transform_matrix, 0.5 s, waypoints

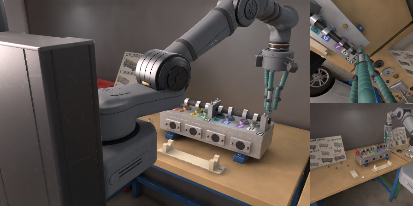R 667 -205 1013, 0 -1 -100, 100 -4 0, 19. Base. Camera -321 -418 1359, 76 56 -34, 59 -81 0
matrix: 0.036 0.999 -0.001 0.667 0.999 -0.036 -0.005 -0.205 -0.005 -0.001 -1.000 1.013; gripper: 0.019
base: 0.000 0.000 0.000

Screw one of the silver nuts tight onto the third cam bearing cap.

matrix: 0.553 0.833 0.000 0.666 0.833 -0.553 -0.006 -0.204 -0.005 0.003 -1.000 1.012; gripper: 0.006
